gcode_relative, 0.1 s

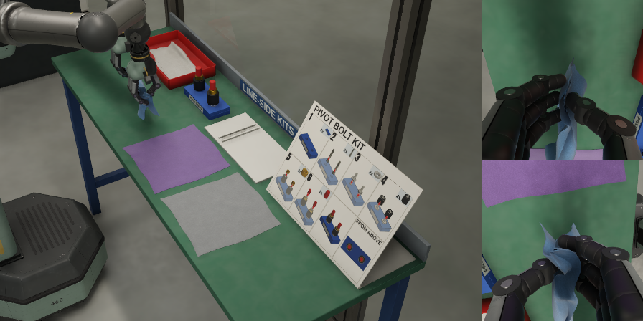R 432 -327 114, 0 1 -100, -99 12 0, 0, tips 0 -8 143, 23 4 144, 0 9 148, -23 2 144. L 446 -154 115, -1 0 -100, 100 -10 -1, 2, tips 0 12 143, 23 -5 145, 0 -8 147, -23 -3 145. Base. Camera -166 -1887 1224, 40 65 -64, 85 -52 0

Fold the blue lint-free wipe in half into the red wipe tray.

T2 G91 G1 X0.0 Y0.0 Z0.0 A0.0 B0.0 C0.0 S0.0
